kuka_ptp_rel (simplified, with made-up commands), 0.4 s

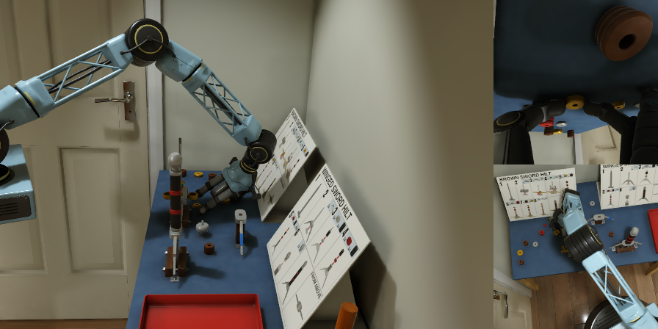R joints -12 62 -24 81 53 70 132, 781 95 11, -21 49 -84, -97 -24 11, 27, tips 0 -28 157, 30 116 164, 0 22 160, -30 112 167. Torso joints 447. Camera 113 -1361 791, 42 82 -37, 90 -44 4

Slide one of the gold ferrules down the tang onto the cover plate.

PTP_REL {A1 -0.03, A2 -1.50, A3 -1.32, A4 -1.87, A5 -0.93, A6 3.06, A7 1.86}
GRIP(12.2)
SET_thumb({thumb_x 0.0, thumb_y 1.3, thumb_z -0.3})
SET_index({index_x 0.0, index_y -6.6, index_z 3.7})
SET_middle({middle_x 0.0, middle_y -1.4, middle_z -0.3})
SET_ring({ring_x 0.0, ring_y -6.1, ring_z 3.5})
